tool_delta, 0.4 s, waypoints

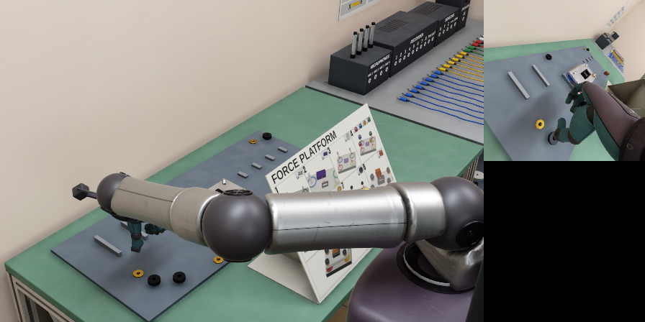R -199 862 1047, 0 100 1, 32 -1 95, 20, tips 17 23 107, 17 71 108, 6 43 75, -10 40 66, -21 39 60. Base. Camera 951, 1 53 85, 100 -1 0

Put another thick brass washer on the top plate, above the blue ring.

R510475540500499500500t500501501m500500500r500500500l500500500 B500500500
